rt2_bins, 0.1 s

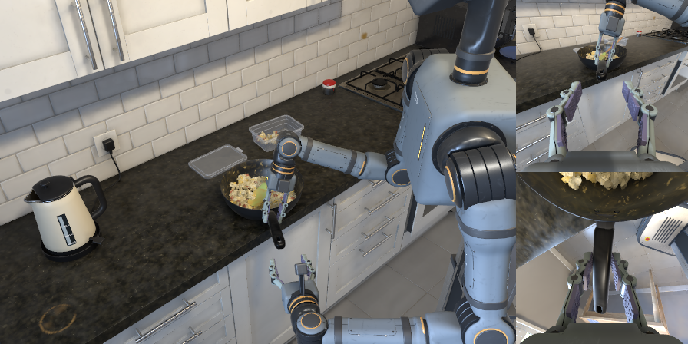R 453 -168 95, 20 26 -94, -95 -19 -25, 29. L 396 67 150, 24 -96 -16, -97 -24 0, 67. Camera 367 845 999, 10 -80 -59, -100 -9 -4

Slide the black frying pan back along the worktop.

0 127 128 128 128 128 128 255 128 128 128 128 128 128 95
